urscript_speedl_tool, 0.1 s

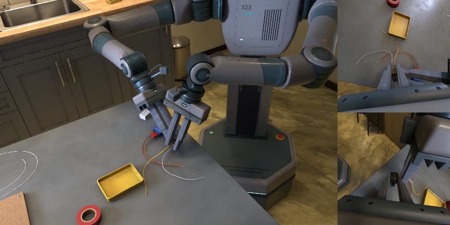R -37 640 726, 42 77 -49, -46 -29 -84, 27. L -34 634 680, -35 93 -10, -79 -23 57, 19. Camera 679, -5 60 80, 100 8 0

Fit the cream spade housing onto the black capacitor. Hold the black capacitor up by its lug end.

speedl(in_tool([0.000, 0.000, 0.000, 0.00, 0.00, 0.00]), a=5) # right
rq_move(254) # right
speedl(in_tool([0.000, -0.009, -0.007, 0.07, -0.03, -0.75]), a=5) # left
rq_move(254) # left
